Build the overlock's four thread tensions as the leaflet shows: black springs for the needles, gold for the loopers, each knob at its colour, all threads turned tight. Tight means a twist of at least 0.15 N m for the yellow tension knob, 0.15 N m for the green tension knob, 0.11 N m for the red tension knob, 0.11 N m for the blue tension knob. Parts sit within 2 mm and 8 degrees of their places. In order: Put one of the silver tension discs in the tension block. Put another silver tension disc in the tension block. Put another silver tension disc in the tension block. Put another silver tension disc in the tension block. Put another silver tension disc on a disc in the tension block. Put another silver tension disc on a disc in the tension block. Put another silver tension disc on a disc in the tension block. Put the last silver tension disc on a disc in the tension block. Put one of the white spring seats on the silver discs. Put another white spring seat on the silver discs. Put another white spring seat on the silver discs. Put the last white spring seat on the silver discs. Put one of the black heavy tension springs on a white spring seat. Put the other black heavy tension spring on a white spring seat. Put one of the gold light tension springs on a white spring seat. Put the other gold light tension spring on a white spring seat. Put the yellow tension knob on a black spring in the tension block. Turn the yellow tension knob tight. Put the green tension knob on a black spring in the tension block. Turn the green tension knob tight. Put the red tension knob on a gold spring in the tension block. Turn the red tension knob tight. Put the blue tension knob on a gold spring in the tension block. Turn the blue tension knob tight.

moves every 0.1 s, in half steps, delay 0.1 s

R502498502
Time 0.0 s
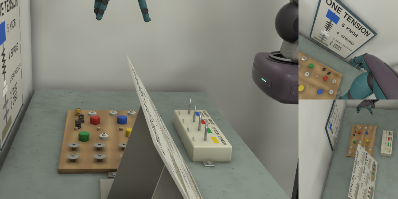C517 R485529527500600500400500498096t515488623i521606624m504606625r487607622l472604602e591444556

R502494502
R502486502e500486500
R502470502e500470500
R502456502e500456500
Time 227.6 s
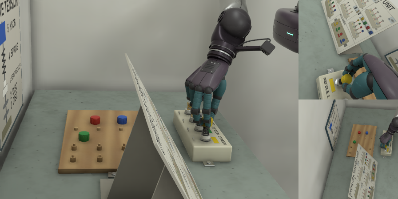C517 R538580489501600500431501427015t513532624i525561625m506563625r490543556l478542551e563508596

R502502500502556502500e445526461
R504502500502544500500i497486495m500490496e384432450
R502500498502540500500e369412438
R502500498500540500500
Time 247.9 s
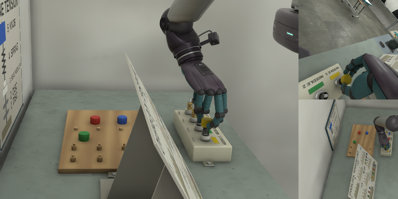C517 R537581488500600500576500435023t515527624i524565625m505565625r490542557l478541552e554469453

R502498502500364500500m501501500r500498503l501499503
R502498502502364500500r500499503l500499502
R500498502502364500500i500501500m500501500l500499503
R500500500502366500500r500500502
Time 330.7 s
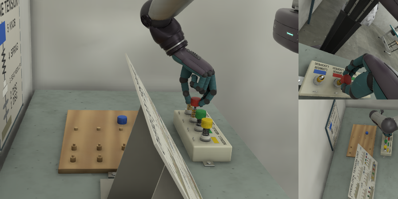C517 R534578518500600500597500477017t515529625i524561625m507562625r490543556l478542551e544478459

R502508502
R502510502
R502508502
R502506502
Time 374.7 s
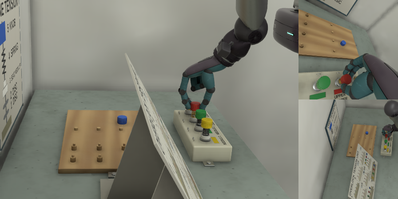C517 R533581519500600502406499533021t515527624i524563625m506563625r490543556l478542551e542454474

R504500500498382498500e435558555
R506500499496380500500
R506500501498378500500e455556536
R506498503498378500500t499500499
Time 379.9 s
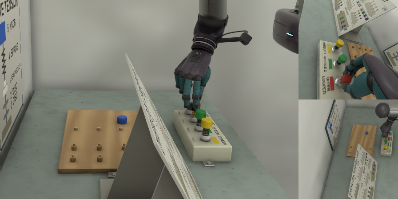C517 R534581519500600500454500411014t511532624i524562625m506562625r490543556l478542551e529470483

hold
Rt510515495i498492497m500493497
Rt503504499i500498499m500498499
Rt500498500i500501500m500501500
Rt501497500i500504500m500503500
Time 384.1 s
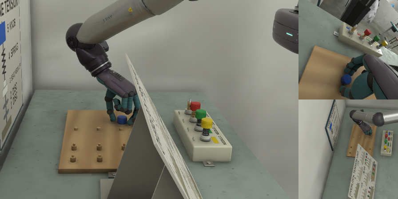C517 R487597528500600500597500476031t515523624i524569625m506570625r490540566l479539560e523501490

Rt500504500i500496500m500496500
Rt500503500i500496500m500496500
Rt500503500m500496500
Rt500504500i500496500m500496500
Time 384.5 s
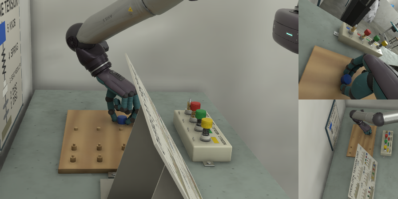C517 R487597528500600500597500476023t515527624i524565625m506565625r490540566l479539560e523501490

Rt500504500i500496500m500496500
Rt500499500i500498500m500496500
R502500500t500502500m500499500
Rt500508498i499498499m500498499r500500499l500500499
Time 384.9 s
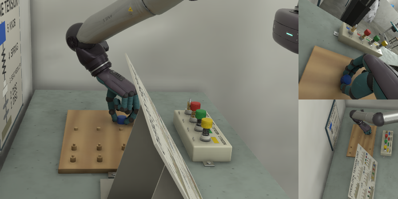C517 R487597528500600500597500476019t515527625i524562625m506561625r490540566l479539560e523501490

Rt501515496i499495498m500496498r500500497l501500497
Rt501515495i499494498m499495497
R502498502t501514496i499493498m499494497r500500497l501501497
R502490502r500500497l501500497
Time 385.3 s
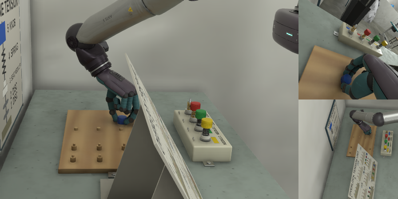C517 R487597528500600500597500476016t515530624i524562625m506561625r490540563l479539557e523501490

R502480502m500494498r500500497l500500498
R502464502i499492498r500500497l500500498
R504452502
R518436504r500501497l500501498
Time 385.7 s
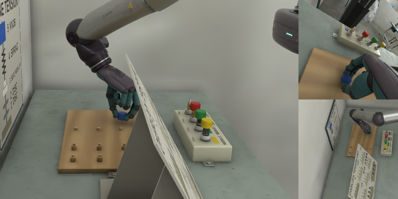C517 R487591528500600500597500476016t515530624i524562625m506561625r490540559l479540554e523498488

R538428505
R572430508
R599438511r499501499l500501499
R621454512500498498500
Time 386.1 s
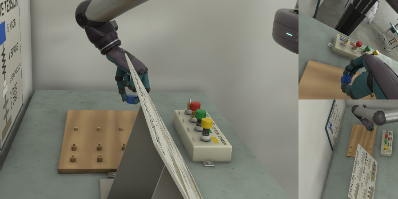C517 R498580530499600500597501476016t515530624i524562625m506561625r490541557l479541552e527487480

R631466513e537462443
R635482514r500501499l500501499e537474447
R633490516e532480457
R613502514e523490470
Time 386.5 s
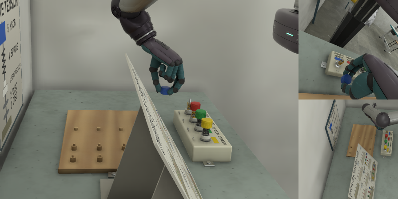C517 R518575532500600500597500477016t515530624i524562625m506561625r490542556l478542551e532482472

R587508512e514498481
R550512506
R524510504
hold
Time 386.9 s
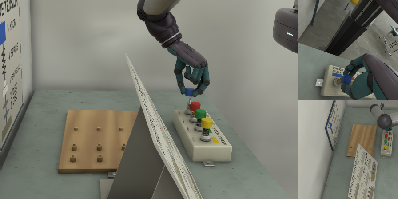C517 R532577533500600500597500477016t515530624i524562625m506561625r490542556l478542551e536480468

hold
R502500502
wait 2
R502500502
R502502502
R500504502
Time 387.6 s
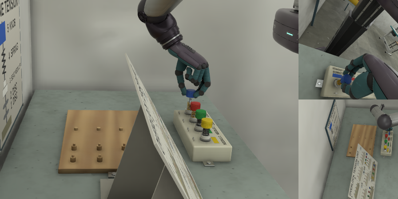C517 R532577533500600500597500477016t515530624i524562625m506561625r490542556l478542551e536481468

R500504502
R502504502
R502506502
R502508502
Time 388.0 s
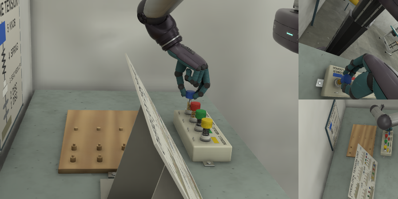C517 R532578533500600500597500477016t515530624i524562625m506561625r490542556l478542551e535482468

R502508502
R502508502
R502508502
R502508502
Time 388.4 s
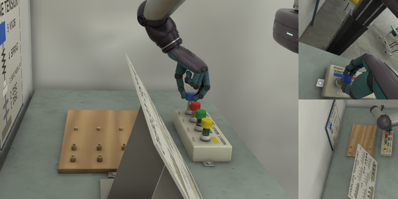C517 R532580533500600500597500477016t515530624i524562625m506561625r490542556l478542551e535482468

hold
R502500502
hold
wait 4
R502500502500516502500
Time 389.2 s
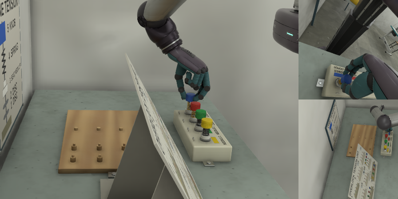C517 R532580533500600500597500477016t515530624i524562625m506561625r490542556l478542551e535483469

R502500502500536502500t502519494i498489496m500491496r500501500
R502500502498572500500t502521494i498488496
R502500502498600500500t503521493m500490496
R502500502498620500500m499490496e457484583
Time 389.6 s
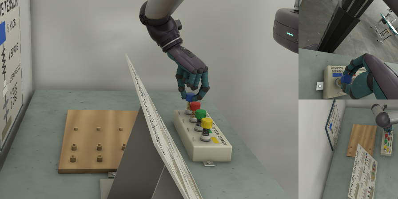C517 R532580533500600500582500443016t514530624i524562625m507561625r490543556l478542551e530481477

R502500502500628500500t504521493i498488496
R502500502500630500500
R502500502500630502500e480474569
R502500502500628502500
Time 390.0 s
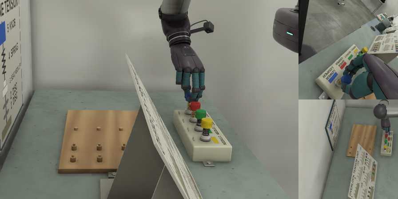C517 R532580533500600500517500401015t514530624i524562625m506561625r490543556l478542551e524477490

R502500502500628502500
R502500502500628500500e499464540
R502500502498630500500
R502500502500628500500e509462511
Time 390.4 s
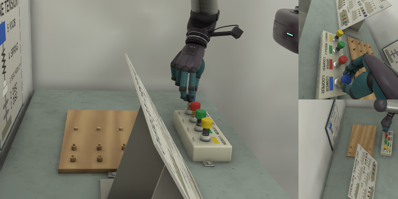C517 R532580533500600500441500419015t515530624i524562625m506560625r490543556l478542551e523470498

R502500502500628500500
R502500500502628500500
R502500500502628500500e533448463
R502500502502628500500
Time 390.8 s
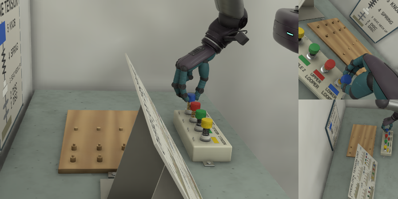C517 R532580533500600500401500486015t515530624i524561625m506560624r490543556l478542551e527461496

R502500502502628500500e555446426
R502500502502630500500
R502500502502628500500
R504500502502620500500e584476391
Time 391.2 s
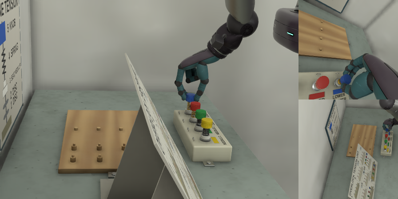C517 R532580534500600500415500553015t516530624i524561625m506559624r490543556l478542551e534454487

R504500502502612500500m500493497
R502500498500588500500
R500500496498550502500
hold
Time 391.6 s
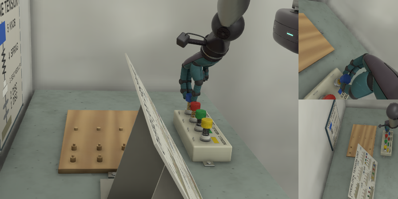C517 R533580533500600500467500594015t516531624i524562625m506560625r490543556l478542551e552453464

hold
hold
R500502502502492498500t500516495i498490497m500494498
R500502502500478498500t500505499i499496499m500498499
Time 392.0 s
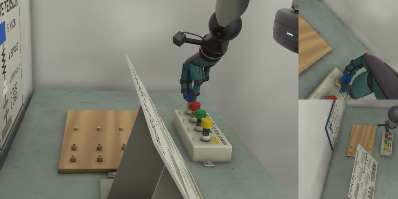C517 R533580533500600500467500594015t516531624i524562625m506560625r490543556l478542551e552454463

R500500504500446498500t500499500i500501500m500501500e442470591
R499500506500414500500t500497500i500503500m500503500
R498500502500386502500t499497500i500504500m500504500
R498500498498372502500
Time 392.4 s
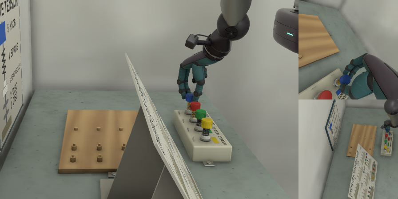C517 R532580534501600502436500577022t517526625i524564625m506562625r490543556l478542551e544450474

R501500494496366502500m500502500e421550602
R505500494494366501500t499501499
R506500497494364499500t499501499
R506500499496364500500t500501500e457558558
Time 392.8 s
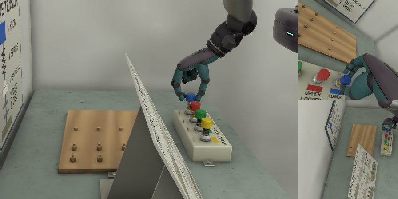C517 R532581533500600501400500497025t516526624i524567626m506565625r490543556l478542551e528459495

R506498501496364500500t500501500m500502500r500498503l501498502
R506498501496364500500l501498503e477554514
R504498502498364500500t499500500r500498504l500499502
R504500502498364500500m500501501r500498503l500499505
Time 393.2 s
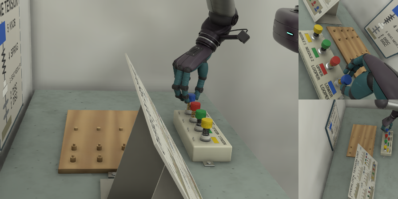C517 R532581533500600501435501424025t516526624i524567626m506566625r490541559l478540553e524468499

R504498502498364500500r500498503e496542472
R504498502498364500500r500499503l500500503
R502498502498364500500l500500502
R502498502500364500500r500500502e516538435
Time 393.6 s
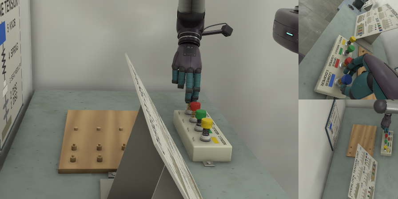C517 R532580533499600500503500400026t515526624i524567626m506567626r490539563l478540558e524473495

R502500502500366498500
R502498500500366498500r500501502l501500501
R500500500500366500500
R500498502500366500500e555518402
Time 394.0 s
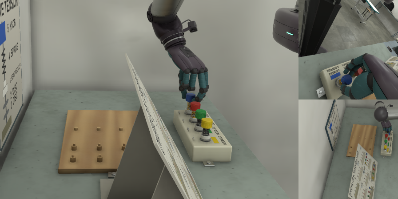C517 R532580533500600500583500444026t515526624i524567626m506567626r490540565l479539559e529479478

R502500502500366500500
R502500500502368500500
R502498500502400500500
R502498500502444500500
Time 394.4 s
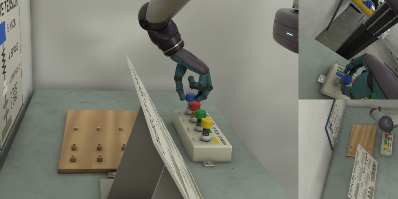C517 R532580533500600499598500519026t515526624i524567626m506567626r490540566l479539559e541481461

hold
hold
R502500502500500500500
Rt500502500i500497500m500497500
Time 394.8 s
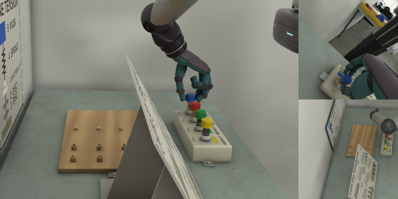C517 R532580533500600500596500527025t515526624i524567626m506567626r490540566l479539559e543481459

R502498502500506500500t500504500i500494500m500495500
R502498502500514500500t500504500m500494500
R502500502500548500500t500501500i500499500m500499500
R502500502500588500500t501507498i499497498m500497498r500500499l500500499e446504562
R502500502500618500500t502516495i498493497m500494496r500500497l500500497
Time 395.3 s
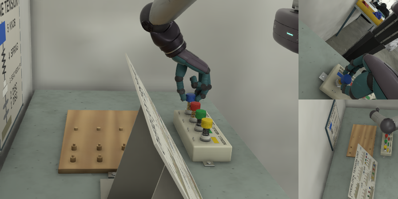C517 R532580533500600500599500517020t515528624i524563626m506563626r490540566l479539559e541481461

R502500502498632500500t503522492i498490496m500490495
R502498502498634500500t503520493r500500497l501500497
R504498502498636502500i499490497m499490496r500500497e452484596
R504498502498636500500l501501498
